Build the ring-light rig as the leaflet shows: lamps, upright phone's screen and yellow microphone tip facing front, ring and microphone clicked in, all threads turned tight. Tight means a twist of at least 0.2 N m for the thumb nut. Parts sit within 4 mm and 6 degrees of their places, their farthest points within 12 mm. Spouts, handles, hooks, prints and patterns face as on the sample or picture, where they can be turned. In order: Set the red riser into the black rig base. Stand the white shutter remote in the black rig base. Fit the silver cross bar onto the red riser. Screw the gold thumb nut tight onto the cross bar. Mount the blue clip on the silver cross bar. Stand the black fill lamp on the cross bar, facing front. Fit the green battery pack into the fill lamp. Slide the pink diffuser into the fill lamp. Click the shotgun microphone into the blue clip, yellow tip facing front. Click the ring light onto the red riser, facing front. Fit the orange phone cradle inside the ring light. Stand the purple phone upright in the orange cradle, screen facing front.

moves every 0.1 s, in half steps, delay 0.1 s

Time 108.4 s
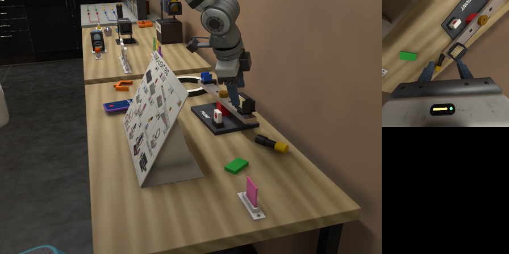C526 R532587471523591535533459585058e449472449

R505512468524532514500
R507516469524532514500
R507518467524532514500
R505518466522530514500
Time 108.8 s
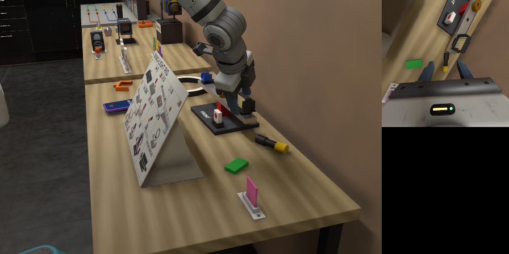C526 R533590464523587545555451568058e451476442

R505518466522530514500
R505518466522532514500
R505520468522532512500
R503518468522532512500
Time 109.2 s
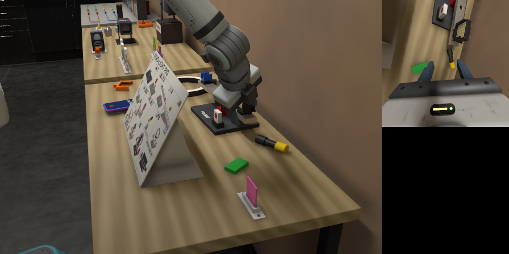C526 R534594458526581553573448545058e453481435

R501520468522532514500
R501518468522532514500
R499518469522532514500
R496518471520532513500
